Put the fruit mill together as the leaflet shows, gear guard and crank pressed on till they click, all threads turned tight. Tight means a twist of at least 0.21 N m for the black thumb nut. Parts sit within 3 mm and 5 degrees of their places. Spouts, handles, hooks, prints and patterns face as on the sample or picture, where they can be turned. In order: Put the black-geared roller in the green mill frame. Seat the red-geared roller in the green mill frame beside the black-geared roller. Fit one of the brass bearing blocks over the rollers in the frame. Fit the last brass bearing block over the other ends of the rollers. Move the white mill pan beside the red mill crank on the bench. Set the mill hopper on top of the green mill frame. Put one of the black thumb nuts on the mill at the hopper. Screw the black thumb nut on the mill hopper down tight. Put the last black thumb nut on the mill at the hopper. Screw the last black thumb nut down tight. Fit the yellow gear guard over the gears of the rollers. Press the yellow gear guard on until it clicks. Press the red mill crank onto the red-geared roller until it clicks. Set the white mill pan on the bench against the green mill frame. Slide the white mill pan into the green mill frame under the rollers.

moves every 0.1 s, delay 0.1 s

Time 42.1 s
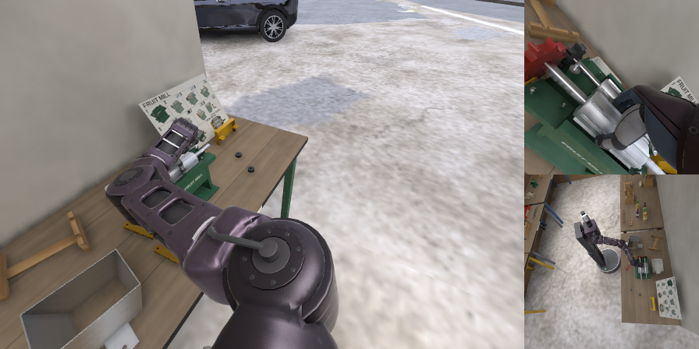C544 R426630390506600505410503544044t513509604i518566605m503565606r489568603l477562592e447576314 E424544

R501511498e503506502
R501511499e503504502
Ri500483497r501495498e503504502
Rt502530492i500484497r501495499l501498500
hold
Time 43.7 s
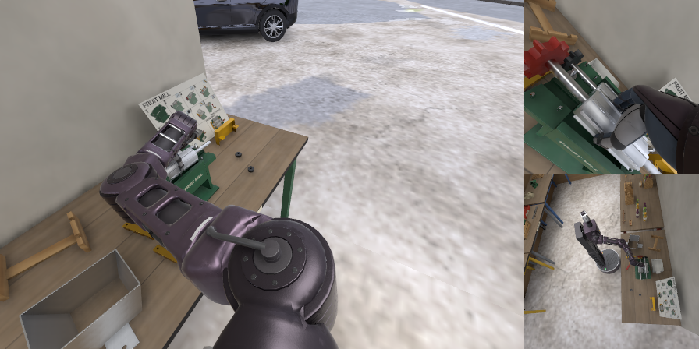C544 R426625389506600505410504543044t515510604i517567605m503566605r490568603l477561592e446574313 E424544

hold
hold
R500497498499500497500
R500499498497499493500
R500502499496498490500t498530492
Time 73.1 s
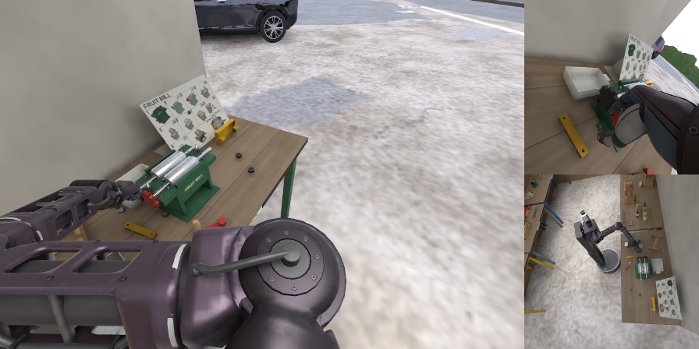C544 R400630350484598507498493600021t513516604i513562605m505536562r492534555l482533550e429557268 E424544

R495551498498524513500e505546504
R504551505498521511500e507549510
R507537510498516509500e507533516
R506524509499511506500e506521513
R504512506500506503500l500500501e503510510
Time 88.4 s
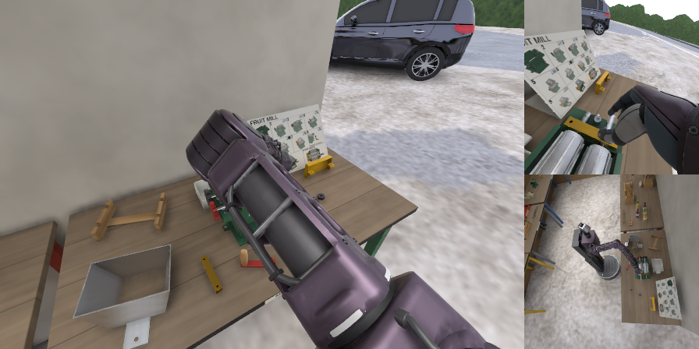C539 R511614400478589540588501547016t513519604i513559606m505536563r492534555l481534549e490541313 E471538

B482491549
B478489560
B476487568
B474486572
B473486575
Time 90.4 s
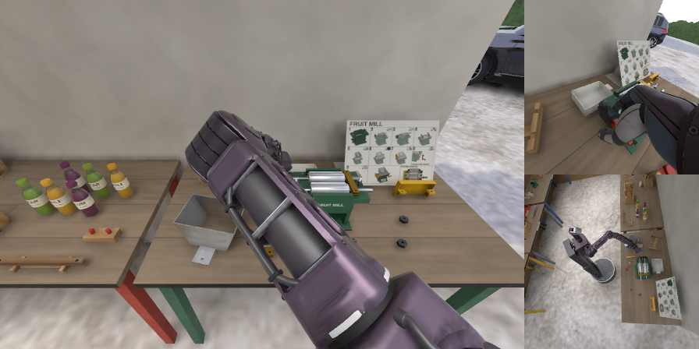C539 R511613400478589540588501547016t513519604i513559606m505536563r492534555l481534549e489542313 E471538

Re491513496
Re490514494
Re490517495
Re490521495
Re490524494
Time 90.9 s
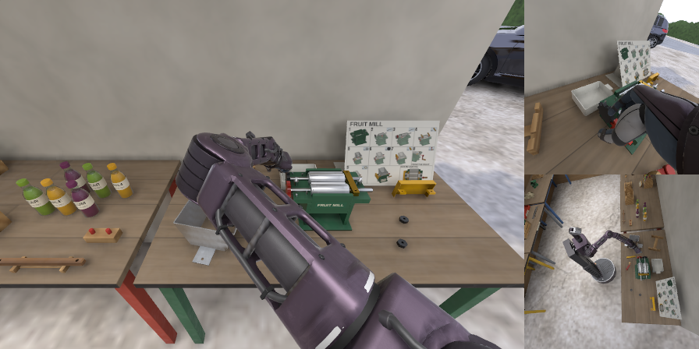C539 R511614400478589540588501547016t513519604i513559606m505536563r492534555l481534549e484548311 E471538

Re490527493
hold
hold
hold
hold
hold
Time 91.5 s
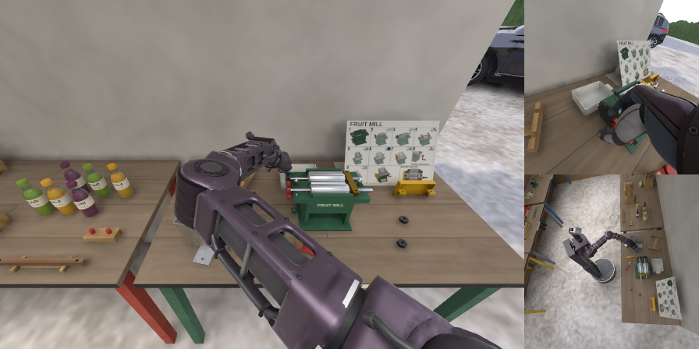C539 R511614400478589540588501547016t513519604i513559606m505536563r492534555l481534549e481557309 E471538

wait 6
R497501501502495496500t500498500i500501500
R493504503504489492500t500495500i500505500
R489508503506482487500
R487511503508477483500
R488515498509474481500
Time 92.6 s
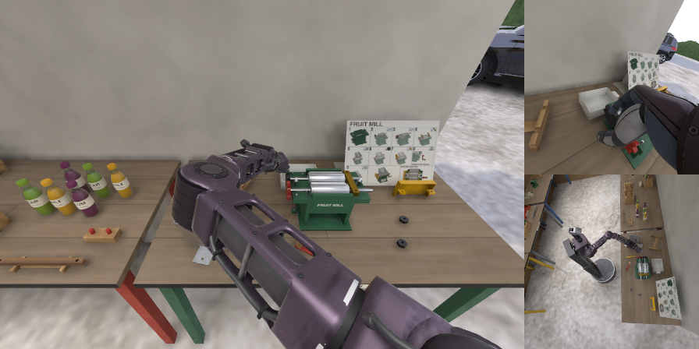C539 R508616402481589542578487562022t513515604i513563606m505536563r492534555l481534549e480558308 E471538

R491520491509473480500e493618462
R488524485510469479500e540688443
R478527479510463478500e608699443
R464536468509456475500e678677452
R444553454506447470500e714634460
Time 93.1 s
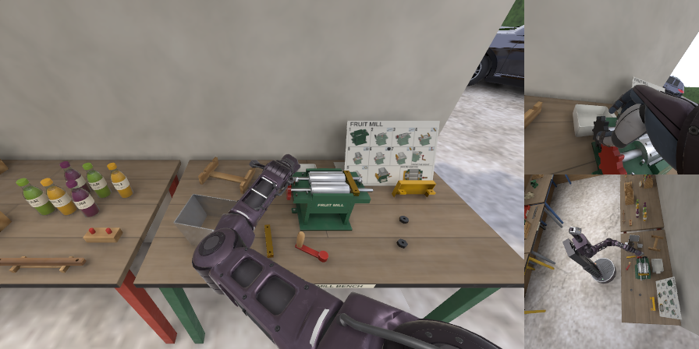C539 R521617404495585553556459572023t513515604i513564606m505536563r492534555l481534549e485591302 E471538

R428577438501440465500e703594455
R423605422496438461500e681558451
R440615416493441461500e650526454
R474588429497453468500e608499469
R498542456505465477500
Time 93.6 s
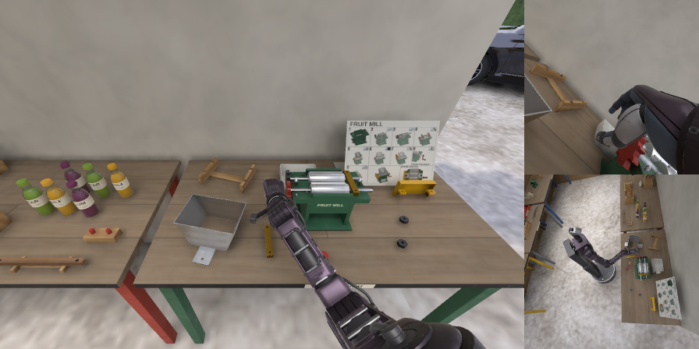C539 R505637386495581559476442578023t513515604i513564606m505536563r492534555l481534549e546625289 E471538

R503523471508470480500
R504522472508471480500
R505521471508472480500
R506521470509472480500
R506521469509471480500
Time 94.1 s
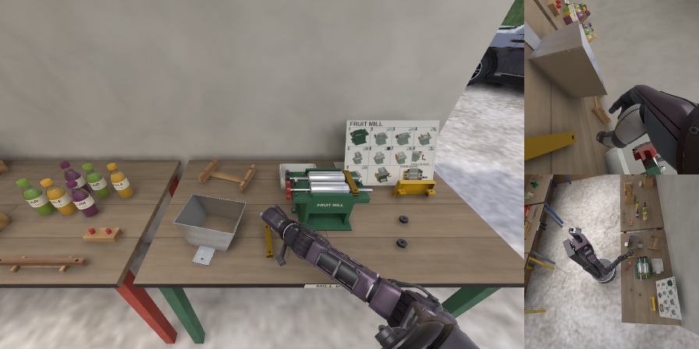C539 R506649371490574566425451544023t513515604i513564606m505536563r492534555l481534549e572616285 E471538

R506521470508472480500
R506519472508474481500
R505515477506479485500
R503510484504485490500
R501505492502492495500
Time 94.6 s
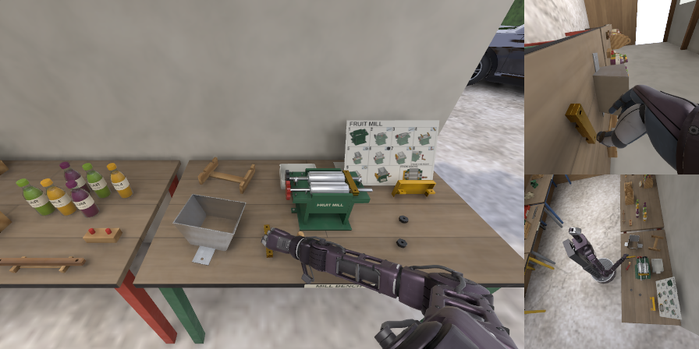C539 R509658358483569570403474502023t513515604i513564606m505536563r492534555l481534549e584604289 E471538

R500502496501496497500
R499501499500499499500
R499500500
hold
hold
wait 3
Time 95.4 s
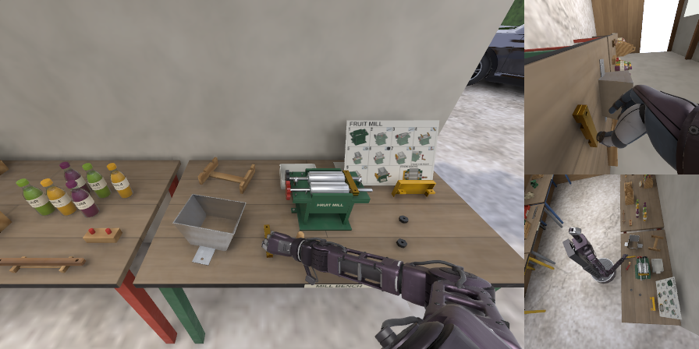C539 R509659356481569570403477496023t513515604i513564606m505536563r492534555l481534549e585602291 E471538

R499500500
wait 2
R498505505
R497510511500499500500
R495514516
R495515517500499500500
R495514515
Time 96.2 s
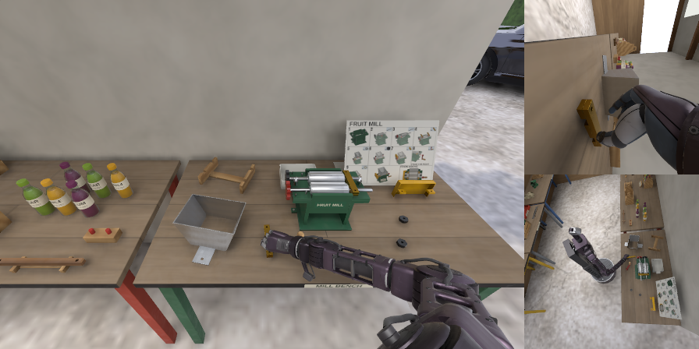C539 R508664361481569570403477496023t513515604i513564606m505536563r492534555l481534549e581604293 E471538

R496513512
R497511510
R497508509
R498504505
hold
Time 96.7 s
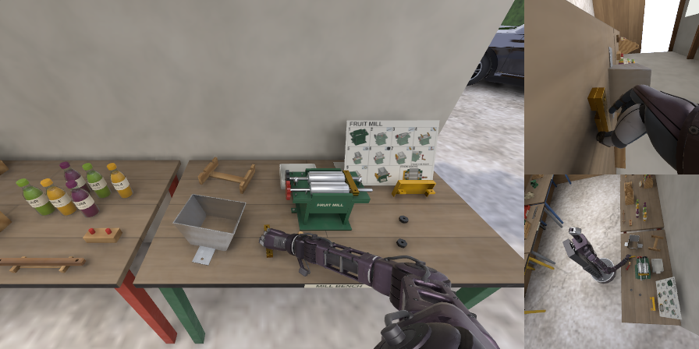C539 R506669367480569570403477495023t513515604i513564606m505536563r492534555l481534549e574607296 E471538

hold
Rt500506500i500493500l501499501
hold
Ri500493499
Rt500505500i500493499
Rt500504500i500494500
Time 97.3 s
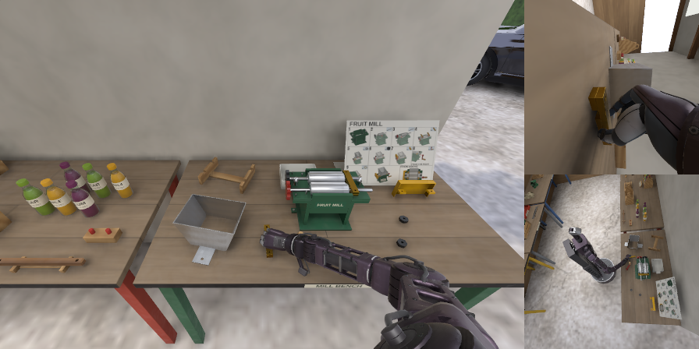C539 R506669367480569570403477495015t513520605i513558606m505536563r492534555l482533550e573608296 E471538

Rt500504500
Rt500504499i500496499
Rt501515495i502485494m500500498r500500498l500500498
Rt502525490i504476488m500500497
Rt503528488i505473487r500500497l501500498
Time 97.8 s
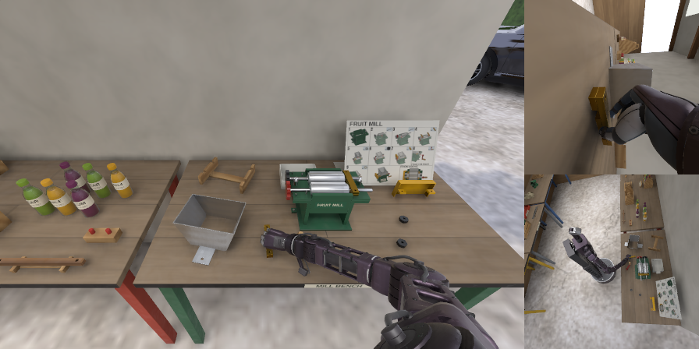C539 R506670367480569570403477495009t513523604i513553605m505536562r492534554l482533549e573608296 E471538

Rm500500497l501500498
Ri503473487m500500497r500500498
Rr500500498l500500498
Rt504527489m500500497r500500498l500500498
hold
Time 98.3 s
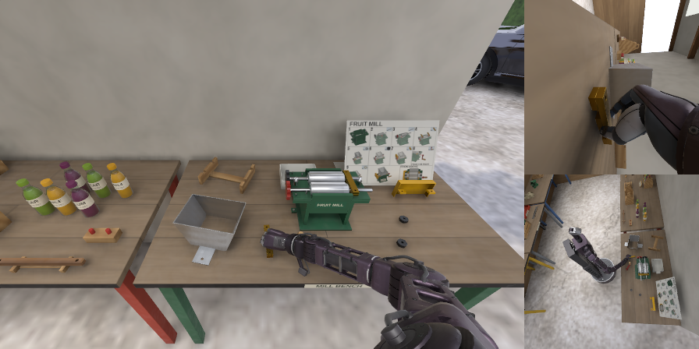C539 R506670367480569570403477495008t512525604i513553605m505536557r492533551l482533546e573608296 E471538

Rm500500497r500500498l500500498
R500496500
R500488500
R500475499m500501498r500501499l500501499
R499461497
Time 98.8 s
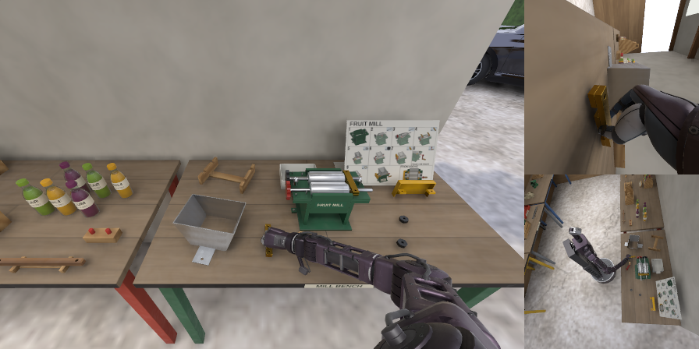C539 R506667367480569570403477495008t515524604i513552605m506537554r492533549l482533544e574606296 E471538

R500450493
R502444488
R503442484t500528488i505474488r500501499l500501499
R504441481
R503442481
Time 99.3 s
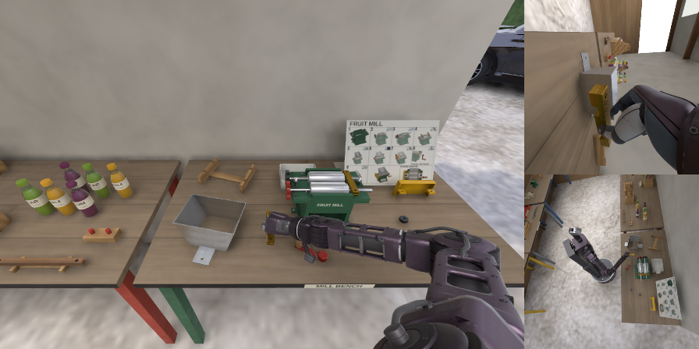C539 R507642363481569570403477496008t515524604i513552605m506537553r492535548l482534543e586589300 E471538

R503444481
R502453484t500528488i505474487r499501499
R501466488
R500481493
R500491497
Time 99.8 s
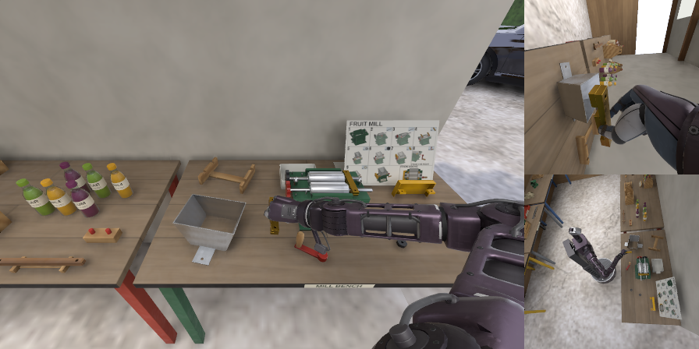C539 R509620355481569570403477495008t515524604i513552605m506537553r491536547l482535542e595569299 E471538

hold
R499498500
hold
hold
Rt499528488
hold
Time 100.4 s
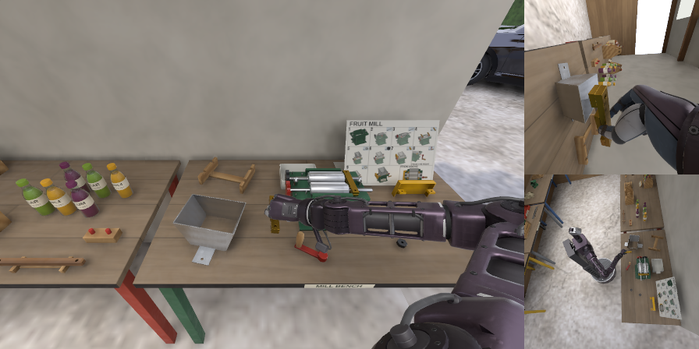C539 R509618355480569570403477495008t515524604i513552605m506537553r491536547l482535542e595567298 E471538

hold
R500494506
R501491514500500499500
R505488522500500498500
R510487526500500498500
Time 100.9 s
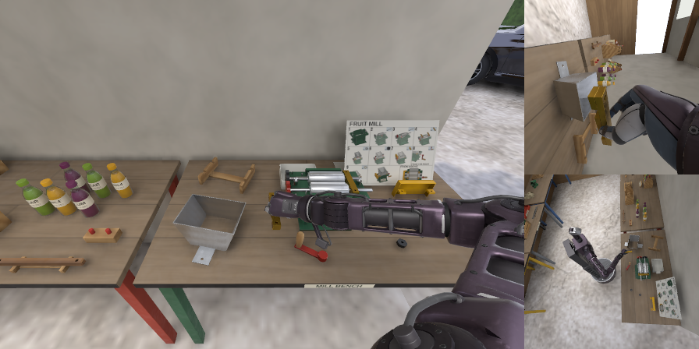C539 R509617358481569570403478495008t513524604i513553605m506537553r491536547l482535542e595567299 E471538

R514486527501500498500
R516489523
R517492520501500499500
R517494519500501498500
R517495518
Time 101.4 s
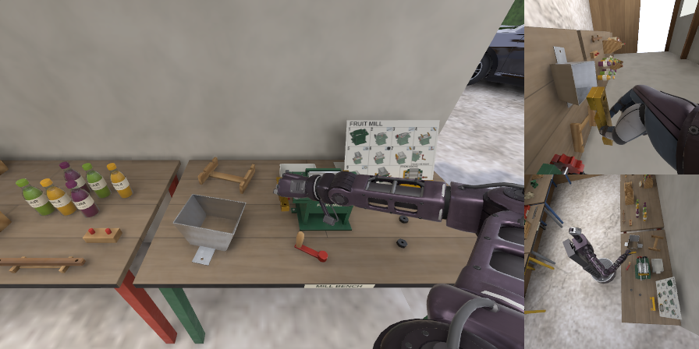C539 R517612370483569570402480495008t512524604i513553605m506537553r491536547l482535542e594563301 E471538

R521497523500500498500
R530500533501500498500
R534507541501501497500
R534515544501501497500
R527522542501500497500
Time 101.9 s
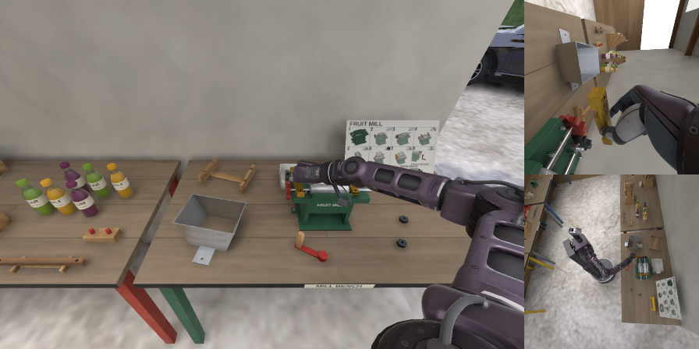C539 R530613385486570570401484496008t512524604i513553605m506537553r491536547l482535542e592566303 E471538

R520526538501500497500
R512525530
R506519520501501498500
R502511510
R501504503
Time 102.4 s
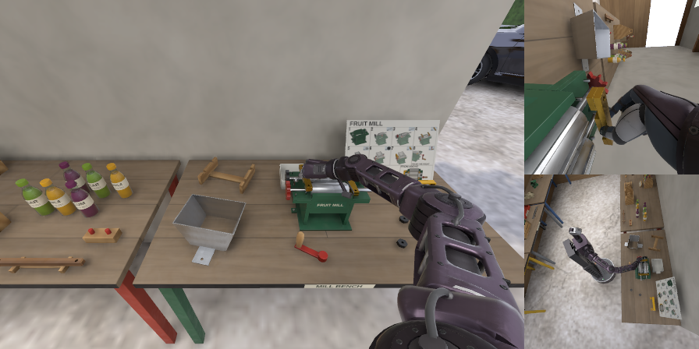C539 R539624402488570571401487496008t512524604i513553605m506537553r491536547l482535542e578577312 E471538

Rt503527488
hold
hold
hold
hold
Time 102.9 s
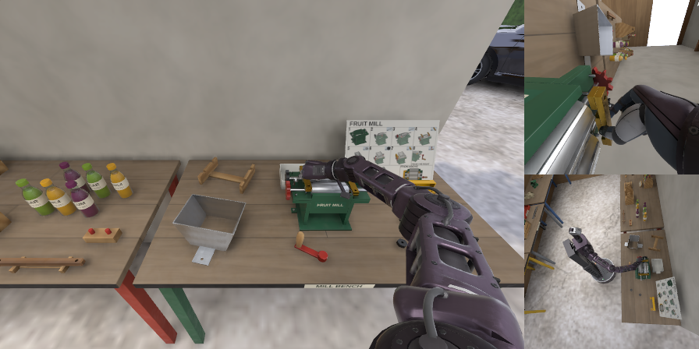C539 R540627404489570571401488497008t513524604i513552605m506537553r491536547l482535542e577579313 E471538

hold
hold
hold
R500497497
hold
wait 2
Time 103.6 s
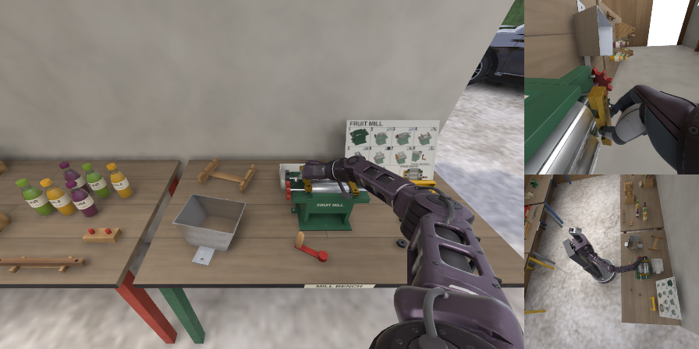C539 R540626404489570571401488497008t513524604i513552605m506537553r491536547l482535542e577579313 E471538

R499502498499502502500
R498506498498504503500e498510497
R498509498
R499508498499502501500
R500507498500501501500
R499505498
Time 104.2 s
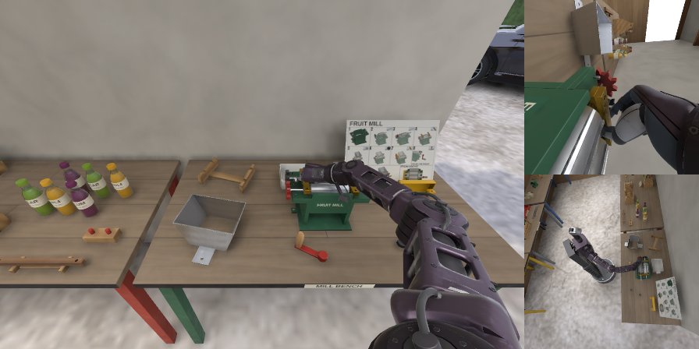C539 R540630404490571570401485501008t513524604i513552605m506537553r491536547l482535542e576582312 E471538

R499503498
hold
hold
hold
hold
